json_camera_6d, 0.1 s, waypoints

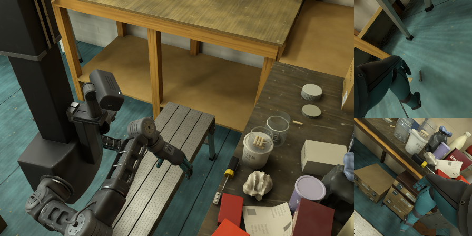R -12 185 1223, 0 71 70, 97 18 -18, 96, tips 15 -12 123, 21 106 124, 4 106 125, -13 107 122. L -284 273 2247, -16 66 73, -73 41 -54, 34, tips 16 -11 114, 16 -76 108, 6 -44 74, -10 -40 66. Base. Camera 1832, 0 -71 -70
{"right": {"position": [-0.012, 0.185, 1.223], "rotation": [0.255, -0.677, 0.690, 0.967, 0.178, -0.182], "gripper": 0.096, "thumb": [0.015, -0.012, 0.123], "index": [0.021, 0.106, 0.124], "middle": [0.004, 0.106, 0.125], "ring": [-0.013, 0.107, 0.122]}, "left": {"position": [-0.284, 0.273, 2.247], "rotation": [0.661, 0.622, -0.420, -0.733, 0.415, -0.540], "gripper": 0.034, "thumb": [0.016, -0.011, 0.114], "index": [0.016, -0.076, 0.108], "middle": [0.006, -0.044, 0.074], "ring": [-0.010, -0.040, 0.066]}, "base": [0.000, 0.000, 0.000]}

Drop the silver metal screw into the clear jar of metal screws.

{"right": {"position": [-0.011, 0.185, 1.222], "rotation": [0.254, -0.677, 0.690, 0.967, 0.178, -0.182], "gripper": 0.096, "thumb": [0.015, -0.012, 0.123], "index": [0.021, 0.106, 0.124], "middle": [0.004, 0.106, 0.125], "ring": [-0.013, 0.107, 0.122]}, "left": {"position": [-0.273, 0.273, 2.255], "rotation": [0.833, 0.470, -0.291, -0.535, 0.553, -0.639], "gripper": 0.018, "thumb": [0.017, -0.023, 0.106], "index": [0.017, -0.065, 0.108], "middle": [0.006, -0.044, 0.074], "ring": [-0.010, -0.040, 0.066]}, "base": [0.000, 0.000, 0.000]}
